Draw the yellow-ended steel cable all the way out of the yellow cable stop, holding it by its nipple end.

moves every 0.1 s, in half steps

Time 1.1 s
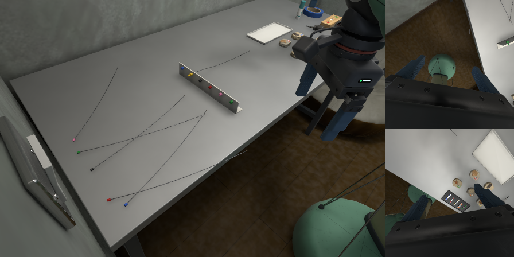C547 R609572485500600500495500600110e734509509 L561573331500600500495500600110e596537211

R504496497 L503498499500500500490
L496498507502498501500
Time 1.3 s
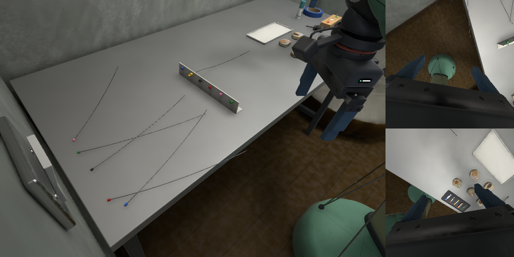C547 R610572485500600500495500600110e734509509 L561573331500600500495500600104e596537211

L488502521502496501480
R501498498 L475506541504492502500
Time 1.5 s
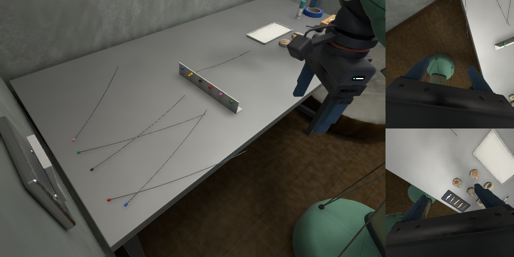C547 R610572485500600500495500600110e734509509 L559574334500600501493499600090e595537213

L464512562504488502489
L453514577505486503500
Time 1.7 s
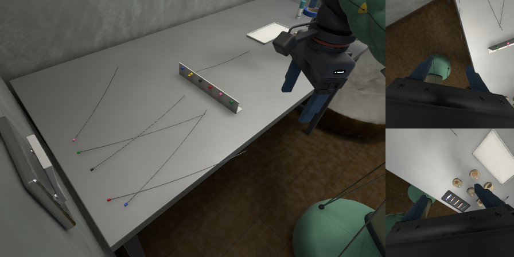C547 R609572485500600500495500600110e734509509 L554575342499600502488498599079e591537218

R503496499 L450518587507484504490e461506584
L449518589507484504500e464508583
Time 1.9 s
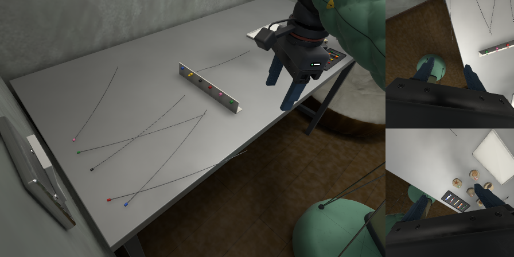C547 R609573485500600500495500600110e734509509 L548577351498600504482495598069e588538226

L448518588507484504490e465508590
L448520588507482504500
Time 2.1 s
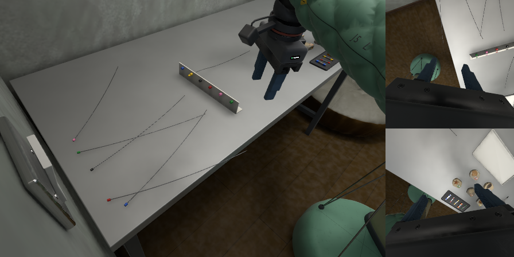C547 R609572485500600500495500600110e734509509 L542580361497600506476493597059e584538235

L448522588507482504490
L448522588507484504500
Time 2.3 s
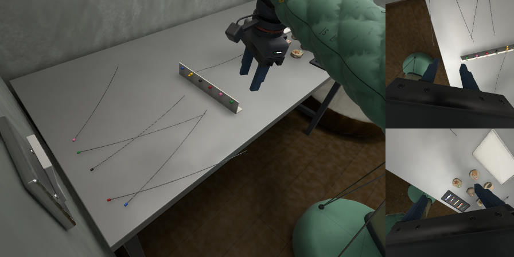C547 R609572485500600500495500600110e734509509 L537582370496600508470491595049e581539244

L447524589507484504489e475518596
L448526588507482504500e480518596
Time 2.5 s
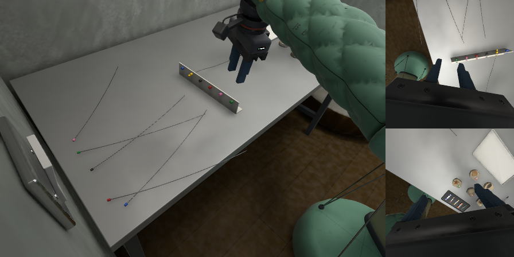C547 R609572485500600500495500600110e734509509 L531585380495599510464489593038e578541254

L450526584509482505492e480524594
L449528586509484505500e483528598
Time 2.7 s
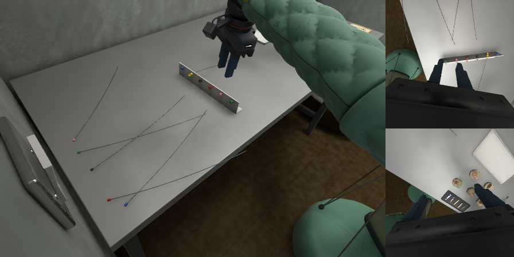C547 R609572485500600500495500600110e734509509 L525588389493599512458486590030e577543263

L450528584506484506500e488524601
L450534584506484506500e490530606
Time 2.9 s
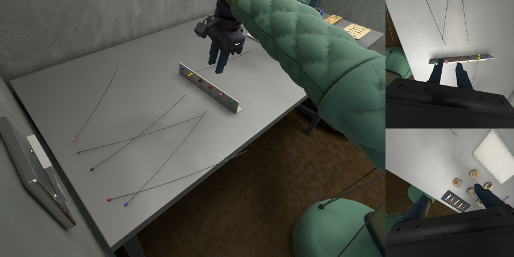C547 R609572485500600500495500600110e734509509 L519592398491599514453484587030e576545272

L450538587507482504500e493536608
L453540582507482504500e498538604
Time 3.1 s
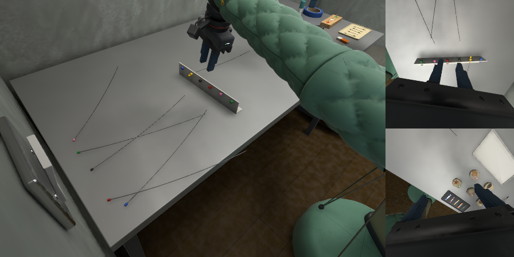C547 R609572485500600500495500600110e734509509 L514596408489598515448481583030e575548282

L453546582509482505500e500546605
L457548570508484507500e503546595
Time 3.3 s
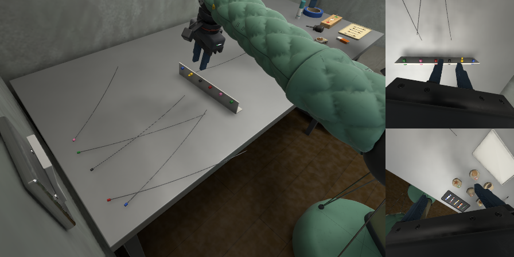C547 R609572485500600500495500600110e734509509 L509602416487598517443479579030e575551292

L464552562506486506500e506546590
L473548549505488503500e507542579
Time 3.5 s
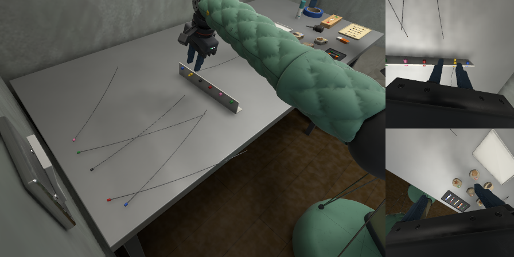C547 R609572485500600500495500600110e734509509 L505608423485597518440477576030e575555300

L481544535505490503500
L488536521504492505500
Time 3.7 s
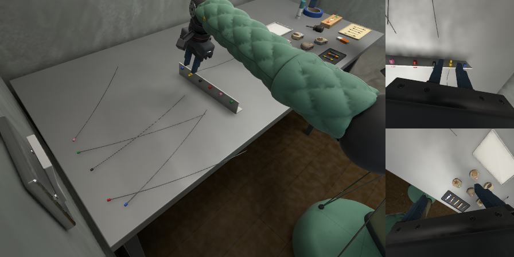C547 R609572485500600500495500600110e734509509 L503612426484597519437475574030e576558305

L496528511503494504500
R502496496 L498512504502496501500
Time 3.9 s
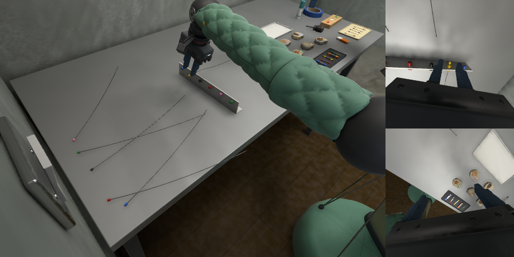C547 R609572485500600500495500600110e734509509 L503615427483597519436474572030e576560306

L501502498
hold
hold
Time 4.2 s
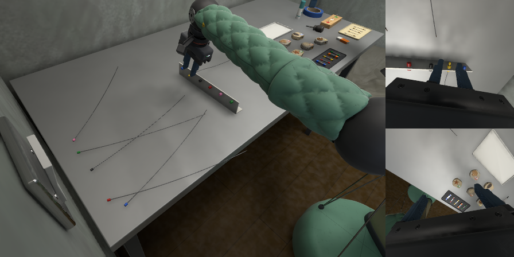C547 R609572485500600500495500600110e734509509 L503616428483597519436474572030e576561306

hold
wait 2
L505494496
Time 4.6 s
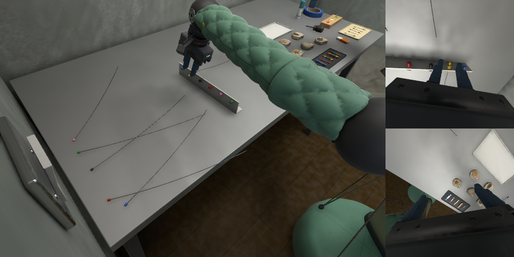C547 R609572485500600500495500600110e734509509 L503616427483597519436474572030e576561306

R504496497
hold
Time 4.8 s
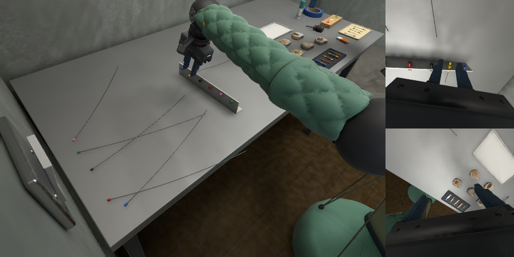C547 R609572485500600500495500600110e734509509 L503615427483597519436474572030e576561306

hold
hold
L501508503
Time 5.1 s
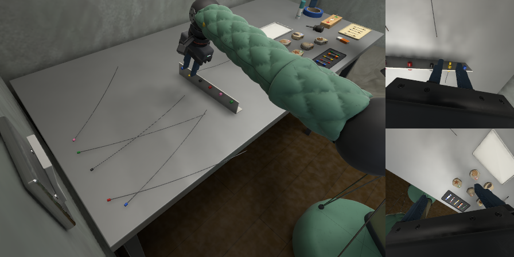C547 R609572485500600500495500600110e734509509 L503615427483597519436474572030e576561306

L499520511
L498528512
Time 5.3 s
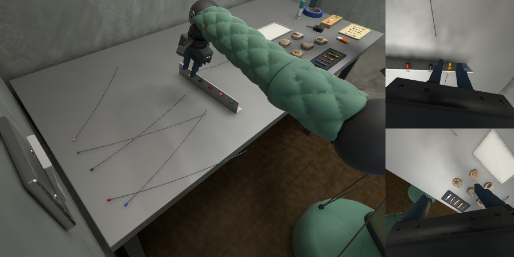C547 R610572485500600500495500600110e734509509 L502618428483597519436474572030e576562308

L497528510
L499524506
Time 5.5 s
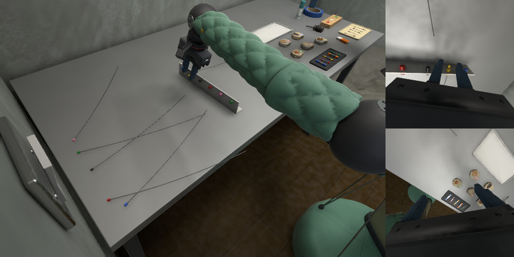C547 R609572485500600500495500600110e734509509 L502621430483597519436474572030e576565309

L500516504
hold
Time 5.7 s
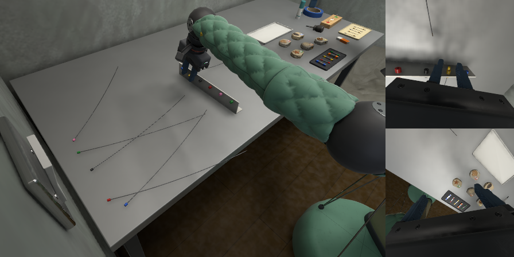C547 R609572485500600500495500600110e734509509 L502624430483597519436474572030e576566310

L501498498
L502496496500500500470
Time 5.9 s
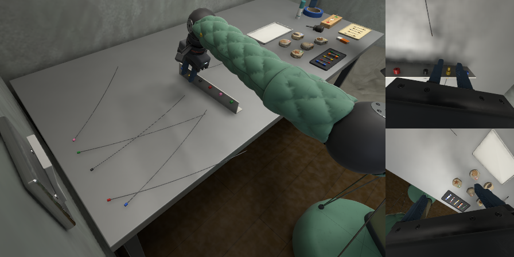C547 R610572485500600500495500600110e734509509 L501624431483597519436474572030e576566310

hold
hold
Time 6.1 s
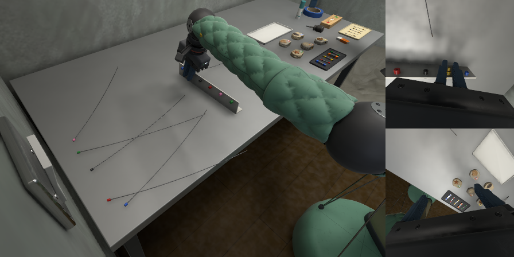C547 R610572485500600500495500600110e734509509 L501624430483597519436474572006e576566310

hold
hold
hold
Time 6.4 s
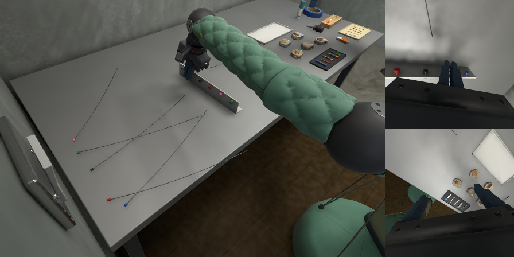C547 R610572485500600500495500600110e734509509 L501624430483597519436474572005e576566310

L494496490
L485496481500498500500e504508514
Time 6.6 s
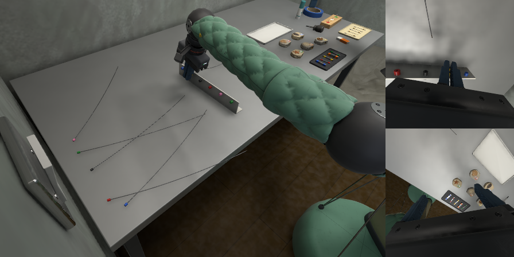C547 R610572485500600500495500600110e734509509 L500624429483597519436474572005e576567310

L475496470500494500500e503504511
L469494460500492500500
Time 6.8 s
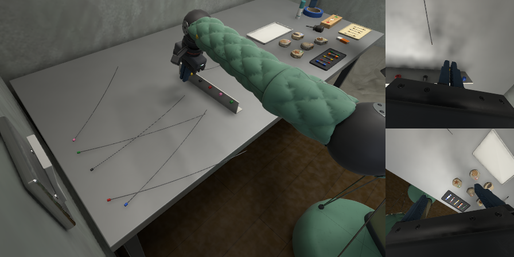C547 R609572485500600500495500600110e734509509 L497624426483597519434475570005e576566309

L463492448499490502500
L455492437499488502500
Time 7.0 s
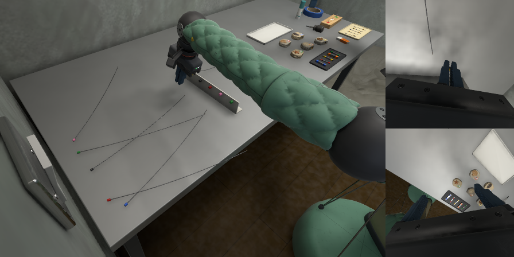C547 R609572485500600500495500600110e734509509 L493623421481597518431474568005e575566307

L452488426499488502500
L449488418499488502500e494500481
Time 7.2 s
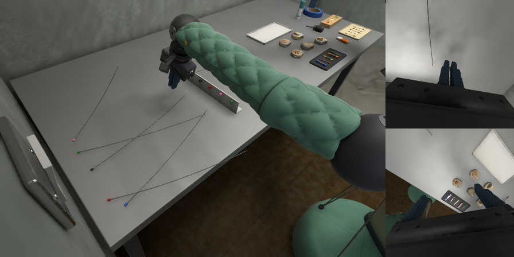C547 R609572485500600500495500600110e734509509 L487622413480597517428474565005e574566302

L451486419498488504500
L450484416495490504500
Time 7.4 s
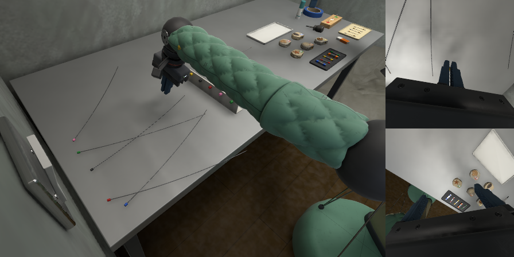C547 R609572485500600500495500600110e734509509 L482622404479597515426474562005e574564298

L453484415495492504500
L454488418496494503500
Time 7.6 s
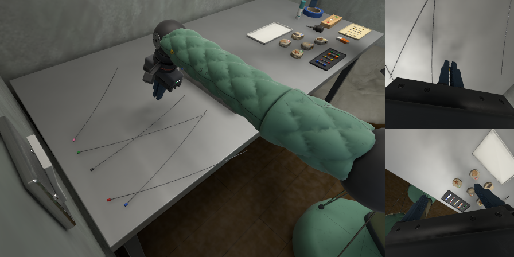C547 R610572485500600500495500600110e734509509 L476620395477596513425474560005e573564293

L454488418496494503500e500502488
L455488416495494504500
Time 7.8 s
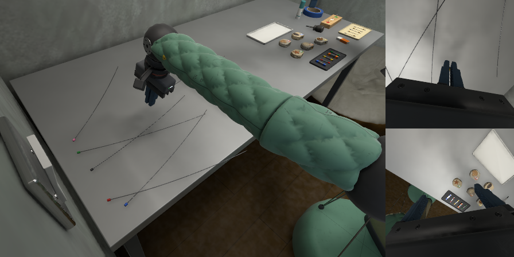C547 R609572485500600500495500600110e734509509 L471620387476596511424474559005e573563290

L452486412495496504500
L453490415495496504500
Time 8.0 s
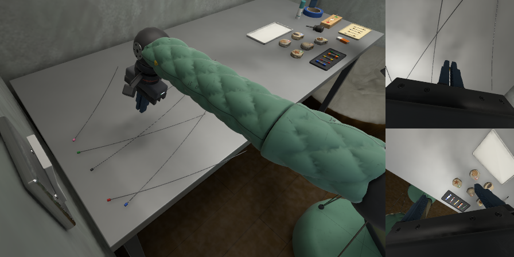C547 R610572485500600500495500600110e734509509 L466618377475596509423474559005e572563286

L452492417
L453492415496498503500e499508502
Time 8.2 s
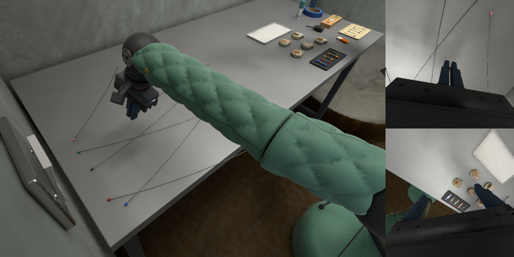C547 R609572485500600500495500600110e734509509 L460618369474596508423474558005e572563283

L451492414496498503500
L452490417496498503500
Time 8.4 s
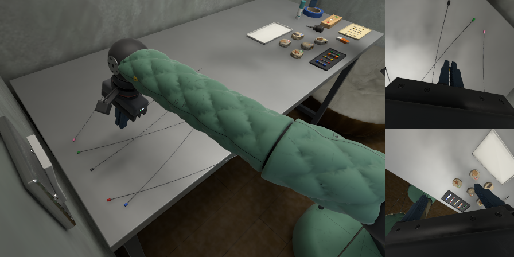C547 R609572485500600500495500600110e734509509 L455617360473596506423474558005e572563281

L453500420
L451506419499498502500
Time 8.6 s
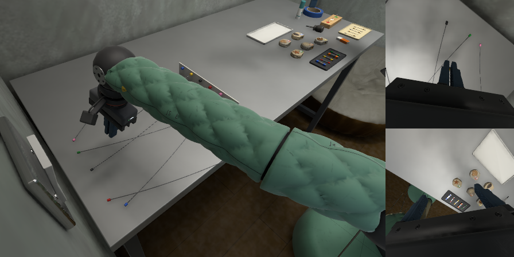C547 R610572485500600500495500600110e734509509 L449618352473596506422475558005e572564280

L460522432
L471536448
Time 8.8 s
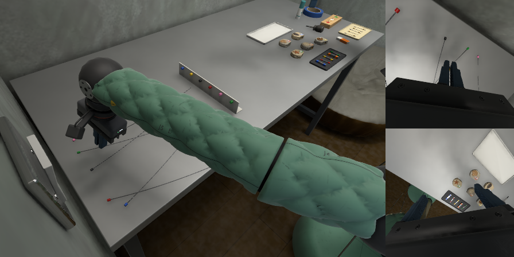C547 R609572485500600500495500600110e734509509 L445621345473596505422475557005e572567280

L482544465
L491540479
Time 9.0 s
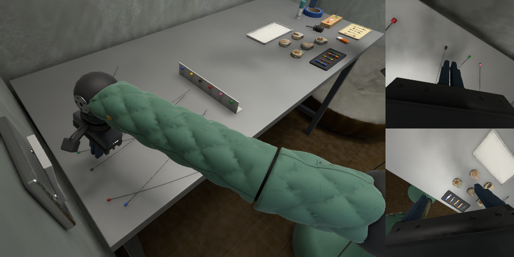C547 R609572485500600500495500600110e734509509 L443626342472596505422475557005e572570281

L500532491
L503522495e499520536
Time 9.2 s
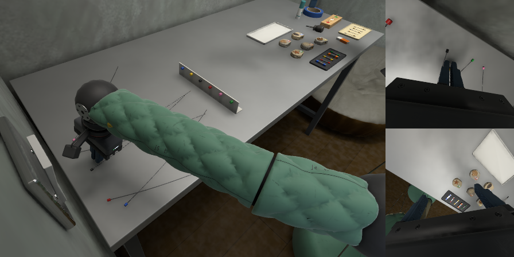C547 R609572485500600500495500600110e734509509 L442630341472596505422474557005e571573281

L504508497
hold
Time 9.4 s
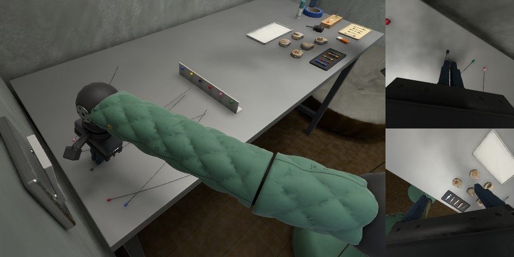C547 R609572485500600500495500600110e734509509 L442631341472596505422474557005e571573281

hold
hold
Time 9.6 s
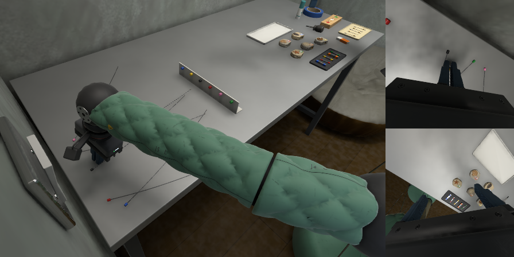C547 R609572485500600500495500600110e734509509 L442631341472596505422474557005e571573281

hold
hold
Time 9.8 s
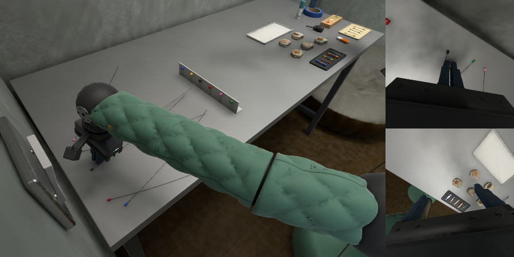C547 R609572485500600500495500600110e734509509 L442631341472596505422474557005e571573281

L505496498
L507496499
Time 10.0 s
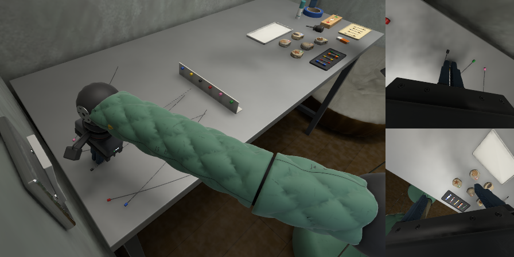C547 R609572485500600500495500600110e734509509 L443631342472596505422474557005e571573281

hold
hold
